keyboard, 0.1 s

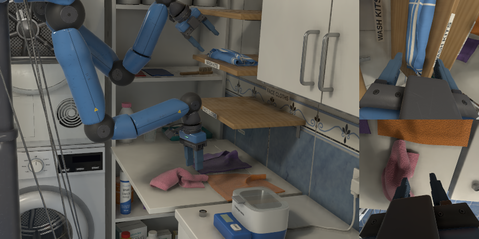R 72 580 1624, 10 99 4, 58 -2 -82, 44. L 108 163 1792, 70 67 23, -64 74 -21, 69. Base. Camera 677, 1 25 97, 100 -3 0

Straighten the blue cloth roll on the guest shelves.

R> r3 q1 L> a1 w1
